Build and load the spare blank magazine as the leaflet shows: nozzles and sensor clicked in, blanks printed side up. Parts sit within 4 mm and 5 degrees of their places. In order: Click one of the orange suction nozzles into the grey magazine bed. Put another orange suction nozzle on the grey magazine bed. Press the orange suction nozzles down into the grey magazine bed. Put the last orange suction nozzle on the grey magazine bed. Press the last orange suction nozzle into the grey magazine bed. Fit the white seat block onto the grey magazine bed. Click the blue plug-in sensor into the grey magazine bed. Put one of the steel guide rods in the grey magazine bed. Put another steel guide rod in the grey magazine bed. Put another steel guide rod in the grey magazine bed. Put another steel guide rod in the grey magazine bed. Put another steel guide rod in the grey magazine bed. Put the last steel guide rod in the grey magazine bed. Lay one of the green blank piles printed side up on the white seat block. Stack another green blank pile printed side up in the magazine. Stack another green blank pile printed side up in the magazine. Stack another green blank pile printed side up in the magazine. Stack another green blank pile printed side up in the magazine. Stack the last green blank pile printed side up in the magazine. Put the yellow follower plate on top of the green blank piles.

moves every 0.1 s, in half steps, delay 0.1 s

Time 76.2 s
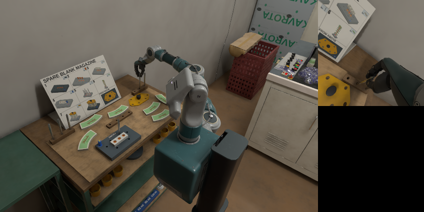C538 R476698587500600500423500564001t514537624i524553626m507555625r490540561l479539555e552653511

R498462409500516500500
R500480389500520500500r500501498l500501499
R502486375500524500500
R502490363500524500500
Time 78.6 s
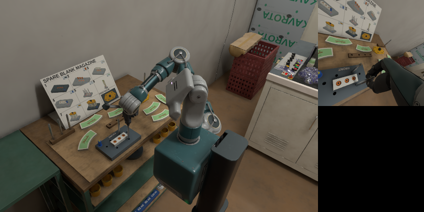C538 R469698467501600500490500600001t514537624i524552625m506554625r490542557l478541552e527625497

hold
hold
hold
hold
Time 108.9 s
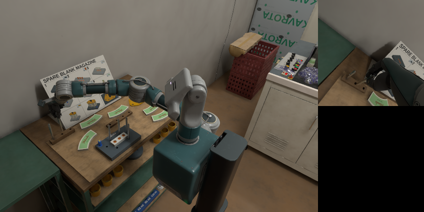C538 R383693470500600500423500564000t515541624i524556625m506556625r490540561l479540555e485650473

R618478467l500501499e573470576
R627488463e576478571
R632496460r500501499l500501499e576484562
R633500458e572488553
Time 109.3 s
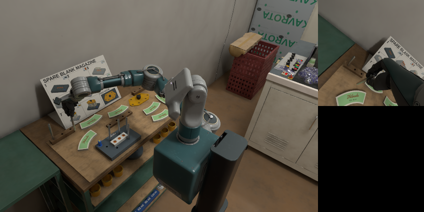C538 R405687465499600501423499564000t515541625i524556625m506556625r490541559l478541553e499643488

R633504458e569492547
R631506458r500501499e565494539
R626514459e560498534
R619518461e553500528
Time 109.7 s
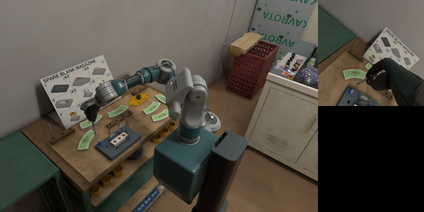C538 R432687457499600500423499564000t515541625i524556625m506556625r490541558l478542552e514641498

R600526467e540504521
R576536474
R545540482
R519538490
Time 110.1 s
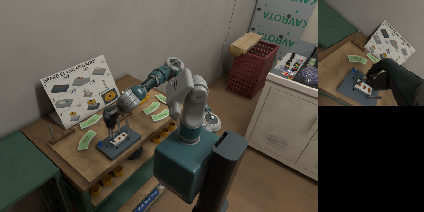C538 R453692451499600500423499564000t515541625i524556625m506556625r490542558l478542552e522642502

R503524497
hold
R500500498
R501500496
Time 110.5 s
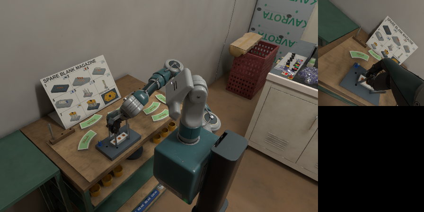C538 R456698450500600500423500564000t515541625i524556625m506556625r490542558l478542552e522644503

hold
hold
hold
hold
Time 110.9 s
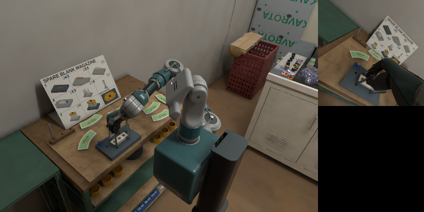C538 R456698450500600500423500564000t515541625i524556625m506556625r490542558l478542552e522645503

hold
R499498496
hold
hold
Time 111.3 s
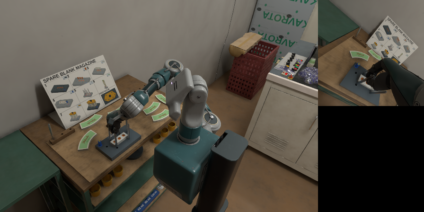C538 R456698450501600500423500564000t515541625i524556625m506556625r490542558l478542552e522645503

hold
R500500498
R500504498
R502510498
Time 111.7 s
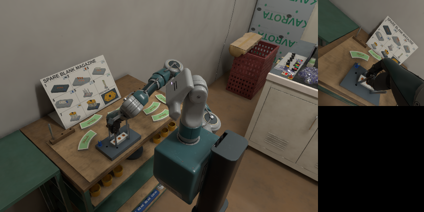C538 R456698450500600500423500564000t515541625i524556625m506556625r490542558l478542552e522644503

R502512498
R500512498
R501510496
R503510495
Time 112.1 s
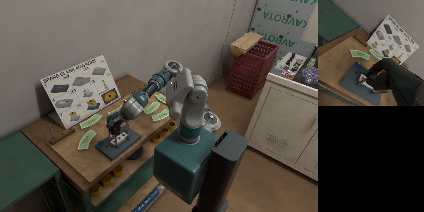C538 R456701450501600500423500564000t515541625i524556625m506556625r490542558l478542552e522646503

R503510495
R503510495
R504510493
R503510495
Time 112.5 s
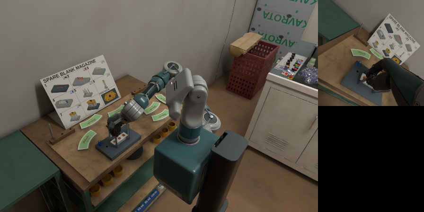C538 R456703450500600500423500564000t515541625i524556625m506556625r490542558l478542552e521647503

R503510497
R500510498
R501510496
R501512496
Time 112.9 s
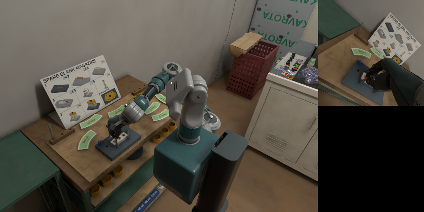C538 R457705450500600500423500564000t515541624i524556625m506556625r490542558l478542552e521649504

R500498498
hold
hold
hold
